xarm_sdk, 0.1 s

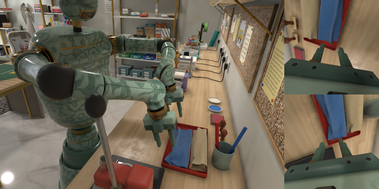R 574 -105 937, 29 5 -96, 94 17 29, 43. L 538 99 940, 29 5 -95, -94 -16 -30, 43. Base. Camera 741 -617 1393, -42 80 -44, 88 48 2
right.set_servo_cartesian([574.4, -105.5, 937.2, 163.1, 0.0, 100.2])
right.set_gripper_position(330)
left.set_servo_cartesian([538.1, 99.1, 940.0, -162.6, 0.1, -80.6])
left.set_gripper_position(334)
base.move(0.0, 0.0, 0.0)

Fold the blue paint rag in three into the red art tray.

right.set_servo_cartesian([542.6, -114.7, 974.8, 166.6, -0.2, 100.2])
right.set_gripper_position(423)
left.set_servo_cartesian([505.4, 96.9, 977.7, -166.2, 0.2, -80.6])
left.set_gripper_position(426)
